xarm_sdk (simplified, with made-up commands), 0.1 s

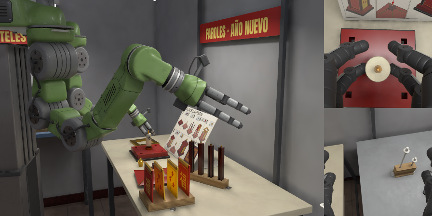R 545 -449 438, 87 0 -50, 0 -100 1, 126, tips 18 -74 147, 18 74 147, -18 74 147, -18 -74 147. L 456 576 123, 56 10 -82, 17 -99 0, 24, tips 18 20 147, 18 -20 147, -18 -22 147, -18 22 147. Base. Camera 267 -1170 576, 15 98 -17, 99 -15 -2
right.set_servo_cartesian([544.8, -448.7, 438.0, 179.3, -59.9, 0.7])
right.set_gripper_position(850)
right.move_thumb(18.4, -73.8, 146.7)
right.move_index(18.4, 73.7, 146.7)
right.move_middle(-18.4, 73.7, 146.7)
right.move_ring(-18.4, -73.7, 146.7)
left.set_servo_cartesian([455.8, 576.4, 123.5, -179.9, -35.0, 9.7])
left.set_gripper_position(165)
left.move_thumb(18.4, 20.3, 146.7)
left.move_index(18.4, -20.2, 146.6)
left.move_middle(-18.4, -21.8, 146.8)
left.move_ring(-18.4, 21.6, 146.8)
base.move(0.0, 0.0, 0.0)

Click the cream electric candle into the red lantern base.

right.set_servo_cartesian([544.8, -448.5, 438.1, 179.4, -59.9, 0.6])
right.move_index(18.4, 73.6, 146.7)
right.move_middle(-18.4, 73.6, 146.7)
left.set_servo_cartesian([456.7, 576.7, 119.7, -179.9, -35.0, 9.6])
left.move_thumb(18.4, 21.0, 146.9)
left.move_index(18.4, -21.0, 147.3)
left.move_middle(-18.4, 5.2, 135.8)
left.move_ring(-18.4, -3.4, 136.9)
